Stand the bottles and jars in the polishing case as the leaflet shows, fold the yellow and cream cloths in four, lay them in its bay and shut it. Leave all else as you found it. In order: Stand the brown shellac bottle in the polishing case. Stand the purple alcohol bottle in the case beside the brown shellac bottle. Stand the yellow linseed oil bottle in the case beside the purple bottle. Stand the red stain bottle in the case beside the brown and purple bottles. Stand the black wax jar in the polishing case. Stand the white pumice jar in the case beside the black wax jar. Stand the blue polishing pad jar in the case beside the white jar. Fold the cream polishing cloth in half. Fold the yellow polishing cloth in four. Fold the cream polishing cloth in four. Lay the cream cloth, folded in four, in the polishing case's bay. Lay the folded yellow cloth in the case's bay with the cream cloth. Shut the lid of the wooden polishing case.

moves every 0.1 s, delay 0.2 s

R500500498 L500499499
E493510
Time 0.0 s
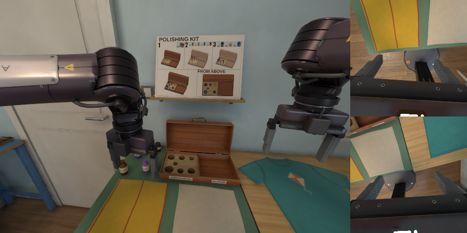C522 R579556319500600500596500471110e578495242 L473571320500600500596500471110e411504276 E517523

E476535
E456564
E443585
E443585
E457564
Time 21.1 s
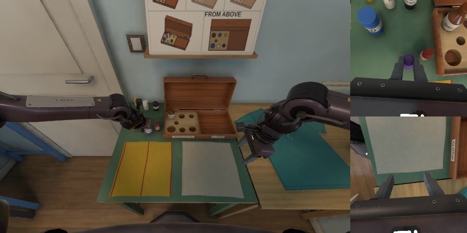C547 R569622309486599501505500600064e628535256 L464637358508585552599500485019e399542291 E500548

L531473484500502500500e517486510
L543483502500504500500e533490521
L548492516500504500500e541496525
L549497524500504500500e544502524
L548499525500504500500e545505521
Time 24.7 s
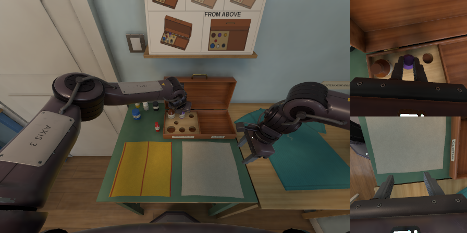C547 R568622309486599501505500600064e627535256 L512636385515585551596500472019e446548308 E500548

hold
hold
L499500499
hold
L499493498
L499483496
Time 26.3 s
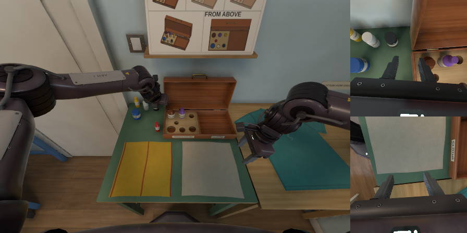C547 R569622309486599500505500600064e628535256 L478625387509585553599500485042e421540303 E500548

L447500516500495500500
L447500517500495500500
L450502519500495500500e497505500
L457506525500495500500e509507505
L468508528500496500500
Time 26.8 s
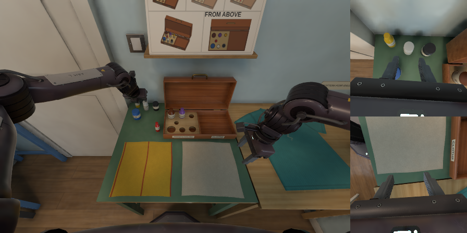C547 R569622309486599501505500600064e628536256 L449626397503585553600499495042e411541299 E500548

L481511524
L491509516
L497504505501499501500
L499499499
hold
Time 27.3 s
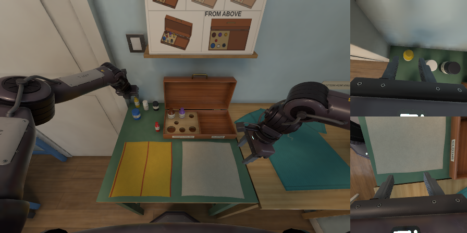C547 R569621309486599501505500600064e628535256 L437631409501585552600500499042e418546302 E500548

hold
L500505502
L500511506
L500514507
L500513506
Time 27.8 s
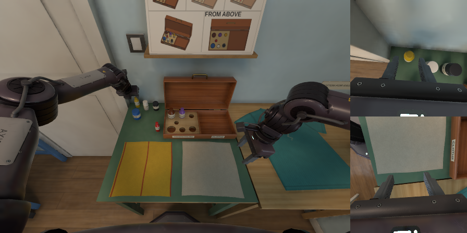C547 R569621309486599501505500600064e628536256 L437632410500585553600500500042e419547303 E500548

L500512505
L500510505500500499467
L500506502
L500502499
hold
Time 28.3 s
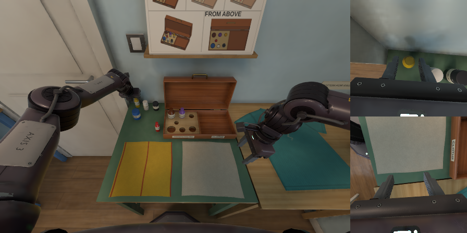C547 R569621309486599501505500600064e628536256 L437639414501585553600499500042e428555305 E500548

hold
L499500497
hold
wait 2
L499489496
L500477493
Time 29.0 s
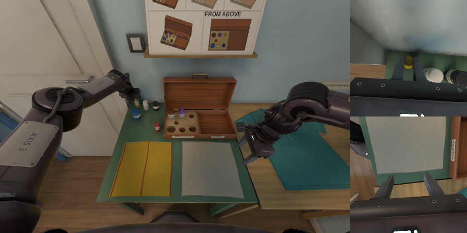C547 R569621309486599501505500600064e628536256 L437639415500585553600499500017e429556306 E500548

L503464485501501500500
L507459475e471466490
L510456471500501500500e475466488
L515459470e481473488
L524466471500502500500e488478490
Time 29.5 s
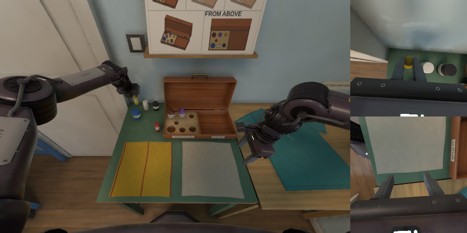C547 R569622309486599501505500600064e628536256 L439626409501584554600500499017e417544302 E500548

L533473472499504500500
L541483476499504500500
L547491480500504500500
L550497482500504500500e519496508
L551499482500505500500e522496509
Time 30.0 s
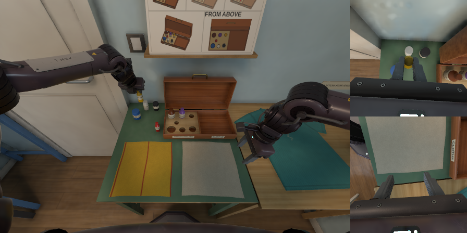C547 R569621309486599501505500600064e628535256 L454609394503585553600500494017e411532297 E500548

L550499482500505500500e524498510
L549499483500504500500e526501510
L549499483500504499500e528502510
L549500482500505499500e529499508
L549499482500505500500
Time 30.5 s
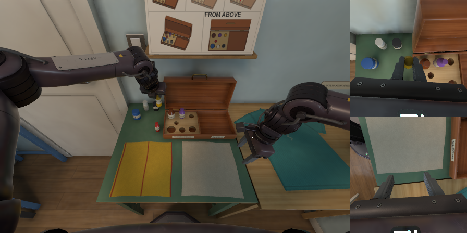C547 R569622309486599501505500600064e628536256 L482609385507585553599500486017e422531302 E500548

L549499483500505500500
L549501485500505500500
L548504488500504500500e537506504
L542514501501503499500e540512504
L533525514501503499500e539520503
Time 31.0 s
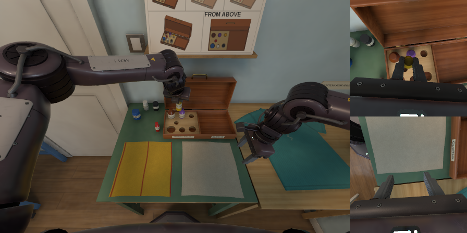C547 R568622309486599501505500600064e627535256 L509609376512585551597500477017e438531305 E500548

L521533522500503500500
L513535523
L505530515
L500522506
L498511501
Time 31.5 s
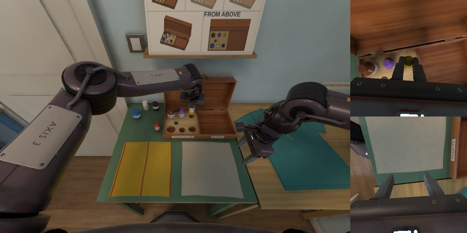C547 R568622309486599501505500600064e627535256 L526624383515585550596500472017e458542306 E500548

hold
hold
hold
hold
hold
L498499498
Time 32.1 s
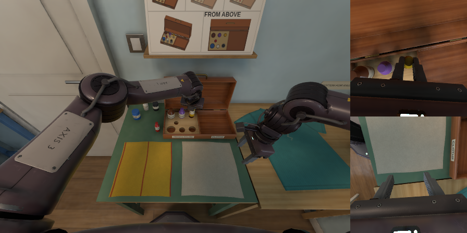C547 R568622309486599501505500600064e627535256 L527630385515585551596500472017e460547306 E500548

hold
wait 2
L498500498
L498502498
L498504497
L498504497
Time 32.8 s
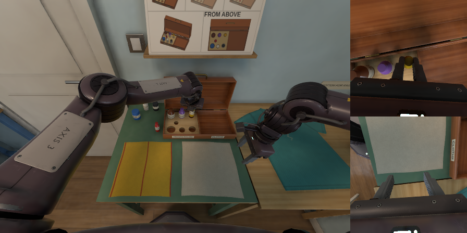C547 R568622309486599501505500600064e627535256 L527631385515585551596500472017e460547306 E500548

L498504498
L498504499
L498504499
L499504499
L499504498
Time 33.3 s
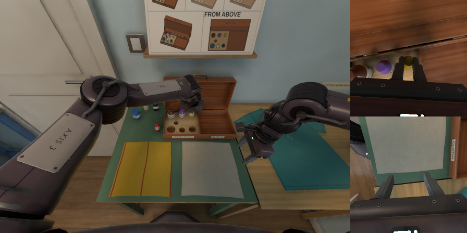C547 R568622309486599501505500600064e627535256 L526634385515585551596500472017e460549306 E500548

L499505498
L499505498
L499504499
hold
L499501498
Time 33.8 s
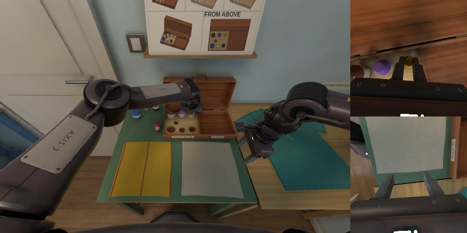C547 R568622309486599501505500600064e627535256 L526637385515585551596500472017e460551306 E500548

hold
hold
L499499499
hold
hold
hold
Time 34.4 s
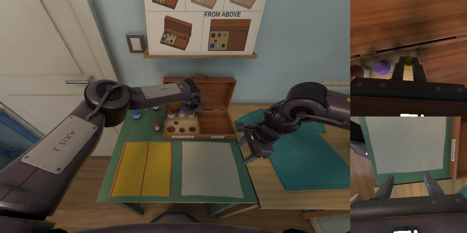C547 R568622309486599501505500600064e627535256 L526637385515585551596500472017e461551306 E500548

L499499499501500500513
hold
hold
hold
hold
hold
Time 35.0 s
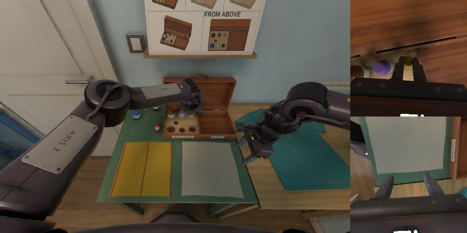C547 R568622309486599501505500600064e627535256 L526637385514585551596500472023e461551306 E500548

L498497498
L498489496
L497481492500500500511
L491480481
L483485471500499499500
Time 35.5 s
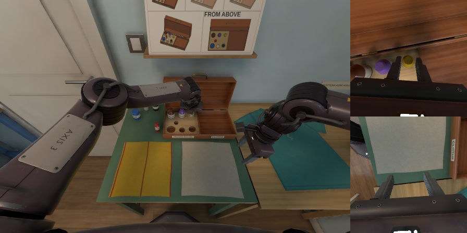C547 R568622309486599501505500600064e627535256 L526634384515585551596500472030e460550306 E500548

L472492467500498499500e464487503
L464498468500497500500e463489500
L459502471499497500500e462493498
L457503475499496500500e461495495
L455503477500496500500e461496493
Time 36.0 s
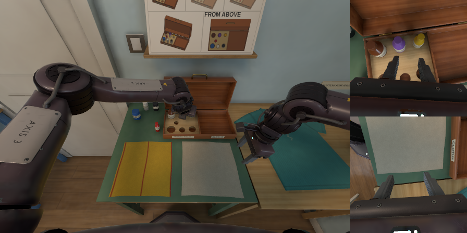C547 R568622309486599501505500600064e627535256 L513629369513584552597500475041e442542307 E500548

L455503476500497500500
L455503476500497500500
L456502479500496500500
L458501487500496500500e469497486
L463502496499497500500e475497487
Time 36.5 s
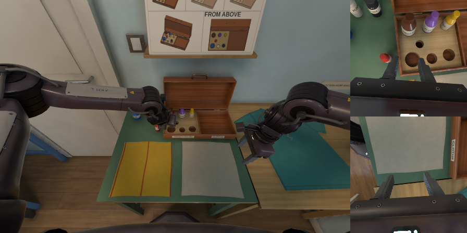C547 R569622309486599501505500600064e628535256 L489631356510584553598500482041e419539302 E500548

L474504505
L485505509500499501500
L493503506
L499501501500500500500
hold
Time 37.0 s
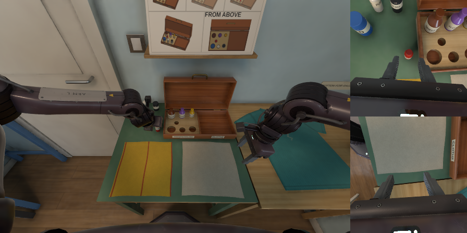C547 R569622309486599501505500600064e628536256 L475633357507585553599500486041e407539297 E500548

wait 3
L500499499
hold
L500499499
hold
hold
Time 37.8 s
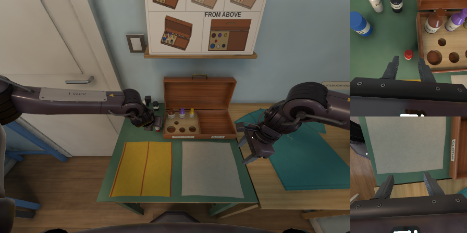C547 R569622309486599501505500600064e628536256 L475633357508585552599500486041e407540297 E500548

L500505503
L500511506
L500513508
L501513508
L501512506
L500510505500500500468
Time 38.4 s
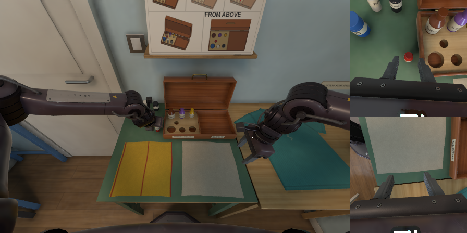C547 R569622309486599501505500600064e628536256 L475637360508585552599500486041e408542298 E500548

L500506503e505502502
L500502501e505500503
L499500500
hold
L499499499
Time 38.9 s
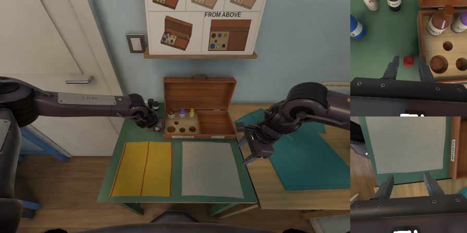C547 R569622309486599501505500600064e628536256 L476642363508585552599500486033e411544300 E500548

hold
hold
hold
L500489499
L501478500
L506467502501501500500e502484499
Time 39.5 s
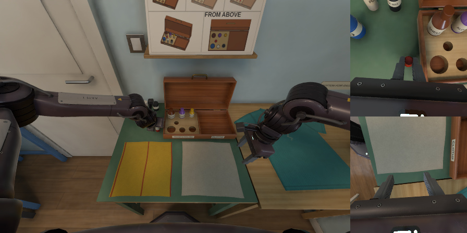C547 R569622309486599501505500600064e628536256 L476641363507585552599500486015e411544299 E500548

L513463503500502500500e507482501
L523464506500503500500e516484505
L531471510500504500500e524489509
L539484512500506500500e531497512
L542498513500507500500e537504514
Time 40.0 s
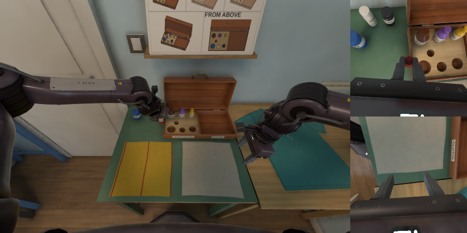C547 R569622309486599501505500600064e628535256 L484624366510585552598500482015e413536300 E500548

L536513511500505500500e534511512
L527521508501504499500e527516510
L514522503
L503518500
L499510499
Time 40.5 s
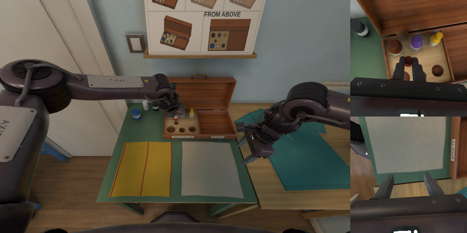C547 R568622309486599501505500600064e627536256 L503628372514585551596500473015e429539305 E500548

hold
hold
hold
L499501499
L499503498
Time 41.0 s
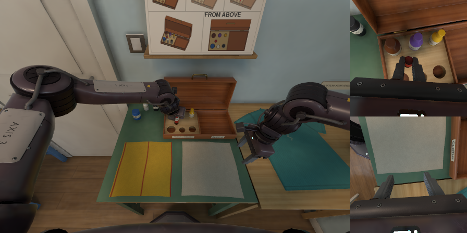C547 R568622309486599501505500600064e627536256 L503632372515585551596500473015e431542306 E500548

L499504498
L499504498
L498504499
L498504499
L499504499
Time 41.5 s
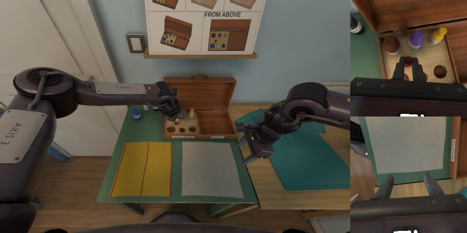C547 R568622309486599501505500600064e627535256 L503634372515585551596500473015e431543306 E500548

L499505498
L499507499
L499505500
L499504499
L499504499
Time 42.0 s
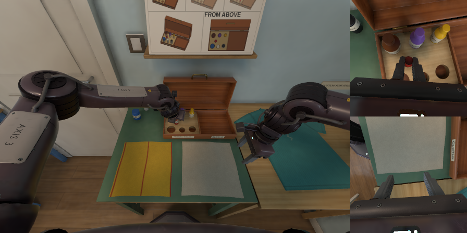C547 R569622309486599501505500600064e627535256 L503638372515585551596500473015e432545307 E500548

L499504499
L499502499
hold
hold
L499501499500501500514
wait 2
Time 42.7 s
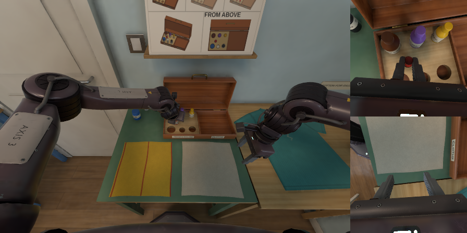C547 R568622309486599501505500600064e627535256 L503639372515585551596500473015e432547307 E500548

hold
hold
hold
L499493497e502494500
L499483495
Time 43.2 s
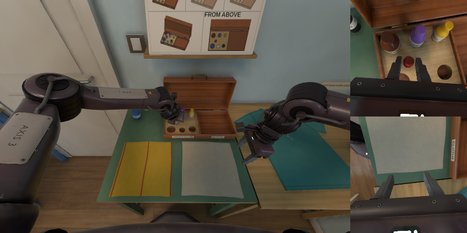C547 R568622309486599501505500600064e627535256 L503640372515585551596500472029e432547307 E500548

L493478493500502500521
L481482491500505500500
L470489499500509500500
L463498516500511500500e473496491
L461502529500512500500e481499493
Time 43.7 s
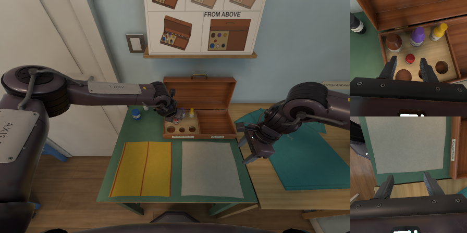C547 R568622309486599501505500600064e627535256 L500632369517585551595500468050e426541305 E500548

L461504532500512500500e486503495
L462503532500512500500
L462503532500512500500
L465502534500511500500
L471501536500509500500
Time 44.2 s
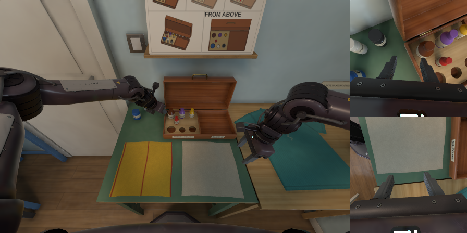C547 R569622309486599501505500600064e628536256 L480633383528585545585500448050e415541301 E500548

L481501534500506500500
L489504526500504500500
L494504515
L497501505501500500500
hold
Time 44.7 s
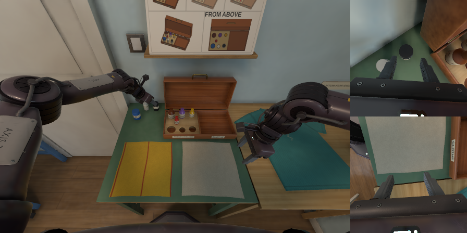C547 R569622309486599501505500600064e628536256 L466635402534585540576499435050e422548304 E500548

hold
L499499499
hold
hold
L502505501
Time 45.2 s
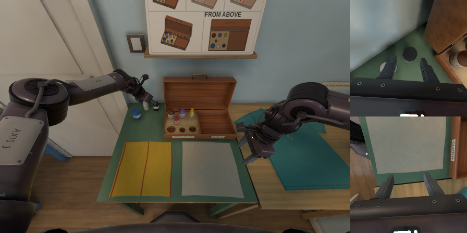C547 R569622309486599501505500600064e628536256 L466636404534585541576500435050e424549305 E500548

L504510503
L506513503
L506513504
L505513504
L504510503500500500478
